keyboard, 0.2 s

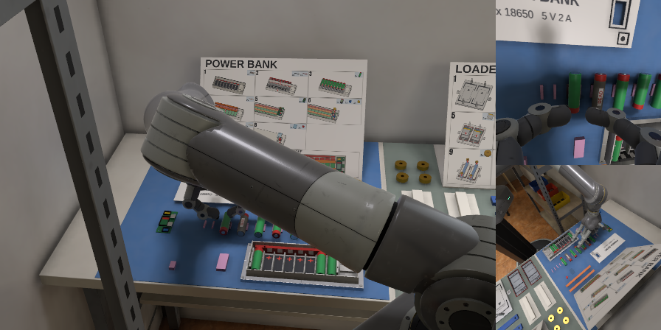R -96 817 981, 18 98 -3, 97 -18 -14, 17, tips 0 -21 158, 30 124 157, 0 19 160, -30 124 157. Base. Camera 860, -3 57 82, 100 5 0

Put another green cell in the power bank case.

-
